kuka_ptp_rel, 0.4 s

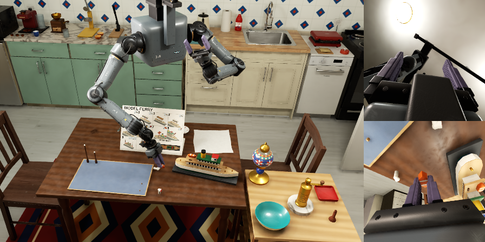R joints 16 49 -47 90 -35 -28 62, 463 -271 118, 38 23 -90, -45 89 5, 17. L joints 51 30 -71 116 44 37 -139, 384 -10 794, -13 -45 89, 78 50 37, 94. Torso joints 618. Base. Camera 1710 -924 1379, -70 44 -56, 53 85 1

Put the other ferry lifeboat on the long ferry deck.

R: PTP_REL {A1 5.16, A2 -8.80, A3 -3.36, A4 -0.94, A5 -1.28, A6 -5.02, A7 -5.67}
R: GRIP(0.0)
